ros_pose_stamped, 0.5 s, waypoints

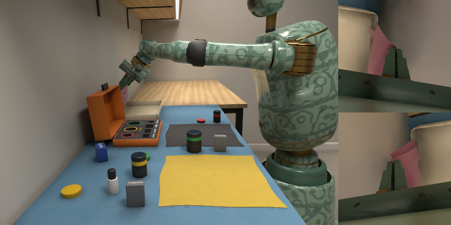R 800 -198 922, 64 5 -76, -76 -5 -65, 3. L 782 18 929, 65 4 -76, 75 5 65, 2. Base. Camera 452 1104 1087, 10 -96 -24, -99 -10 -3
right_pose: {position: {x: 0.8002, y: -0.1981, z: 0.9223}, orientation: {x: -0.686, y: 0.642, z: -0.233, w: 0.252}}
right_gripper: {position: 0.0029}
left_pose: {position: {x: 0.7822, y: 0.0179, z: 0.9289}, orientation: {x: 0.640, y: 0.684, z: 0.254, w: 0.239}}
left_gripper: {position: 0.0018}
base: {forward: 0.0000, left: 0.0000, turn_left: 0.000}

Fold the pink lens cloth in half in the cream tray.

right_pose: {position: {x: 0.7917, y: -0.1988, z: 0.9084}, orientation: {x: -0.685, y: 0.642, z: -0.234, w: 0.252}}
right_gripper: {position: 0.0052}
left_pose: {position: {x: 0.7764, y: 0.0181, z: 0.9181}, orientation: {x: 0.640, y: 0.684, z: 0.255, w: 0.239}}
left_gripper: {position: 0.0000}
base: {forward: 0.0001, left: 0.0001, turn_left: 0.000}
